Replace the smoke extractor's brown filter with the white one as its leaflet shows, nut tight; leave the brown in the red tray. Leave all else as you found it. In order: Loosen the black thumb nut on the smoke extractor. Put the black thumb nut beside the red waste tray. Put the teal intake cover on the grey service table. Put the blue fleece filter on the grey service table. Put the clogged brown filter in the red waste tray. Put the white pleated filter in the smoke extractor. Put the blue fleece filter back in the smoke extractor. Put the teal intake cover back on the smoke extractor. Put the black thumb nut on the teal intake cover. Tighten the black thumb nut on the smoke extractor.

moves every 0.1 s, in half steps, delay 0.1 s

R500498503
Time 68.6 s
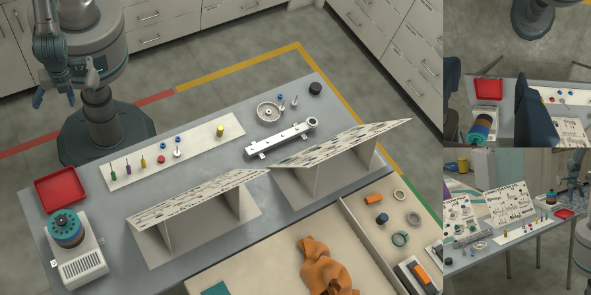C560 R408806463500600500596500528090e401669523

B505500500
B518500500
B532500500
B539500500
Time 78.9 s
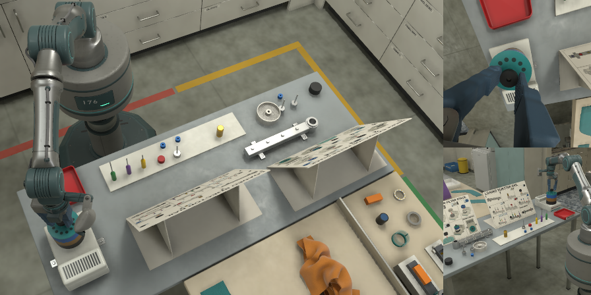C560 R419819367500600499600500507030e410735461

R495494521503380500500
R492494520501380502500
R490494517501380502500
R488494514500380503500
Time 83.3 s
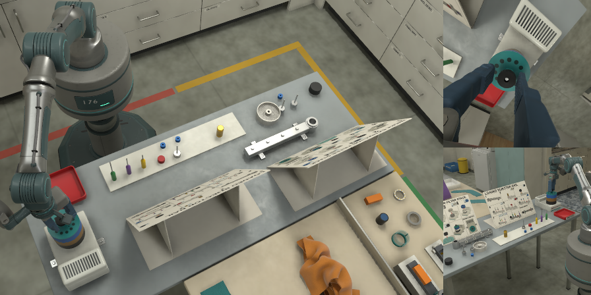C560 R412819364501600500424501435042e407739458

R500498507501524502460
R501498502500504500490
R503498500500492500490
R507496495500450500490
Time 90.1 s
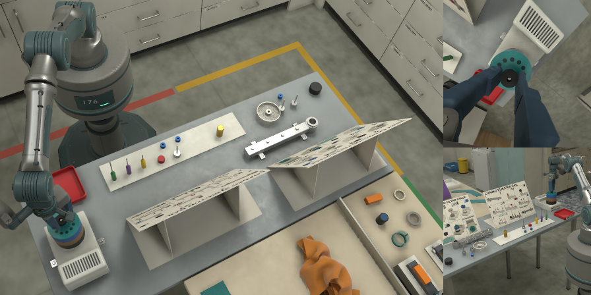C560 R413818364499600500444500417029e407739458

R518496502499380498500
R518496505500380500500
R519494509500380500500
R516494513502382499500
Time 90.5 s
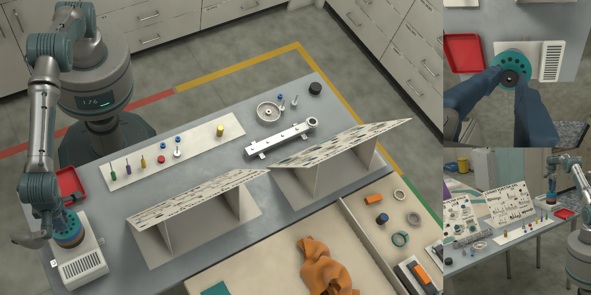C560 R416818364499600500530500405029e409740458

R513494515502382499500
R511494516502382499500
R508494519500380500500
R505494521500380500500
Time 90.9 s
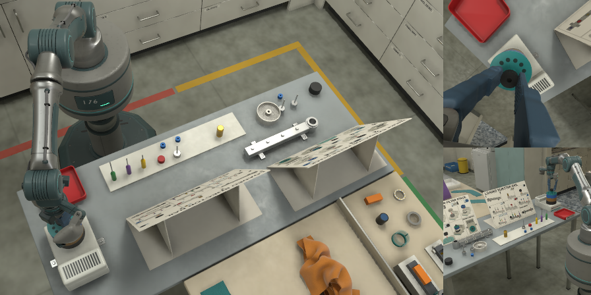C560 R419818366500600499593500463028e410737459

R502494520501382502500
R498494521501382502500
R495494521501380502500
R491492519501380502500
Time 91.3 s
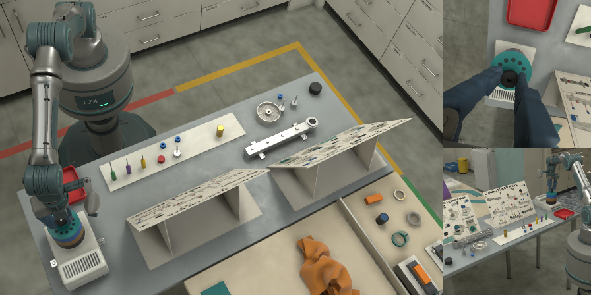C560 R419818369501600499587500550028e410734462

R489492515501382502500
R488492514501382502500
R485492510500382503500
R485492506500382503500
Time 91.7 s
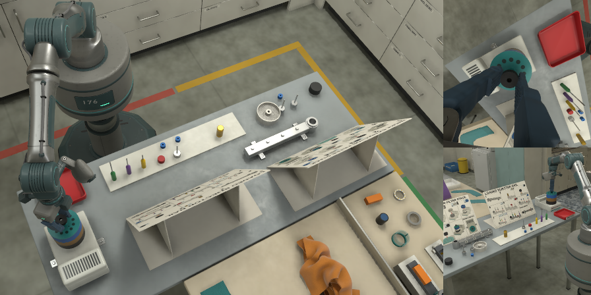C560 R416818371501600500515500599028e408732464

R485492503500380503500
R487492499498380501500
R488492496498380501500
R491492494498390501500
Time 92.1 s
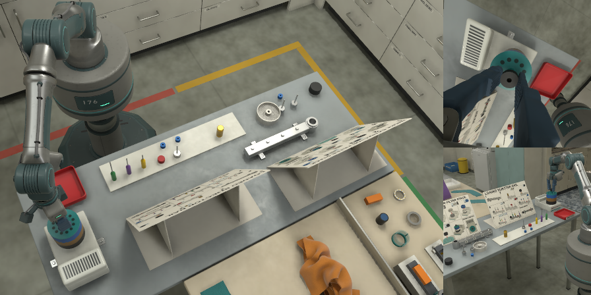C560 R413818370501600501432500574028e407732463

R494492499498430501500
hold
hold
R499492506
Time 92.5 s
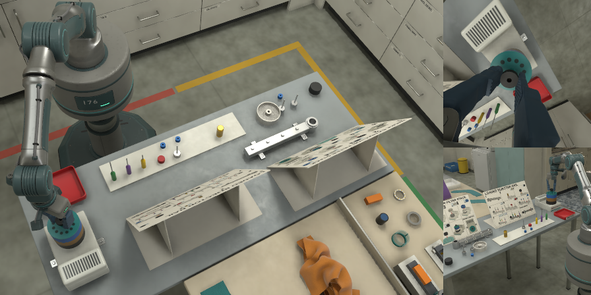C560 R412818369500600501408500539028e407734462

R499492506500500500514
hold
hold
hold
R501500502498508501500
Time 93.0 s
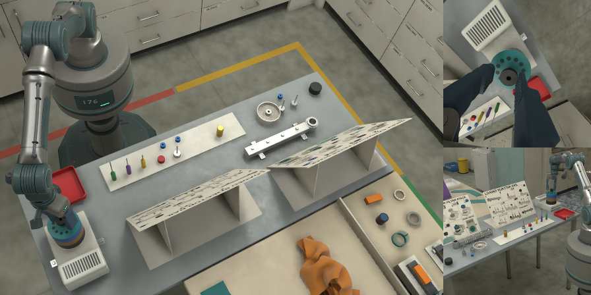C560 R412817369500600501408500539042e406733462

R502502510500550500500
R503502522500596500500
R508500521500616500500
R516496516500618500500
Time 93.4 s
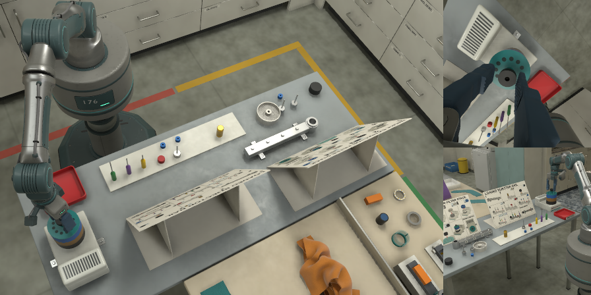C560 R412818371500600500428500569042e407732463

R523498508500620500500
R525498504500620500500
R523496501499620498500
R519496496499620498500
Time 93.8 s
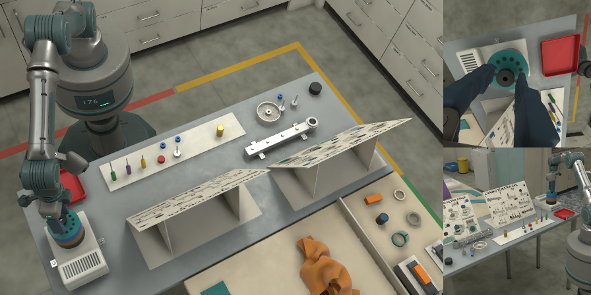C560 R416818373499600500509500600042e409730465

R519496492499618498500
R515498487500618500500
R513498484500620500500
R507498483499620498500
